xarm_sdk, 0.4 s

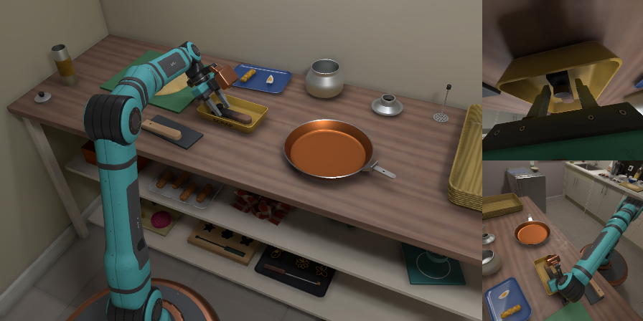R 685 300 27, 17 -56 -81, 96 29 0, 48. Camera -132 -831 1034, 45 58 -67, 75 -66 -7
arm.set_servo_cartesian([685.2, 299.9, 26.9, -179.7, 35.7, 107.3])
arm.set_gripper_position(369)

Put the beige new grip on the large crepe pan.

arm.set_servo_cartesian([652.6, 315.7, 93.1, -180.2, 35.0, 106.8])
arm.set_gripper_position(431)
